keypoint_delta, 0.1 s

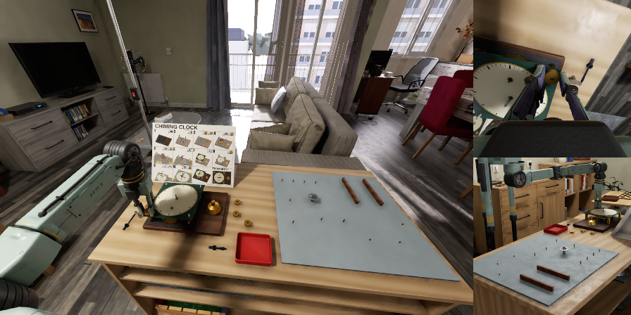R -330 518 431, 0 100 0, -99 0 -12, 24. Base. Camera 610, 0 56 83, 100 0 0

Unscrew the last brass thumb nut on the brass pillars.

R500500500490500503510500498 B500500500
